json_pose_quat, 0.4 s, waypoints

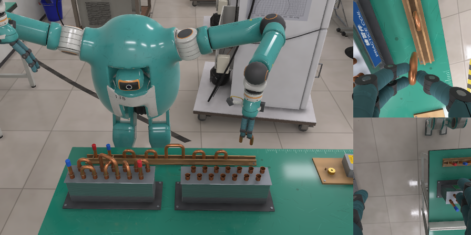R 336 -342 1202, 0 0 -100, 0 100 0, 126, tips 0 -75 146, 12 74 147, -12 74 147. L 396 443 976, 2 0 -100, -94 33 -2, 8, tips 0 13 145, 12 -11 147, -12 -11 147. Base. Camera 1313 234 1748, -79 -3 -61, -3 100 -1
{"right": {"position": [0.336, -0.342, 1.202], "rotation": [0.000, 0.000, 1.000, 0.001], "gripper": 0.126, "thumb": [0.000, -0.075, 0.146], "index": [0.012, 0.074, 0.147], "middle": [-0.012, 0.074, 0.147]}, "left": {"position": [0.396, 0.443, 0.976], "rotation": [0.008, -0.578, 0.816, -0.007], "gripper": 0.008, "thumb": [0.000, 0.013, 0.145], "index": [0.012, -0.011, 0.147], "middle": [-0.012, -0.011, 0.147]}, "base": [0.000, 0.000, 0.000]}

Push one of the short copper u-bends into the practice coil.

{"left": {"position": [0.495, 0.428, 1.026], "rotation": [0.011, -0.335, 0.942, -0.022], "gripper": 0.000, "thumb": [0.000, 0.004, 0.141], "index": [0.012, -0.003, 0.144], "middle": [-0.012, -0.002, 0.144]}}
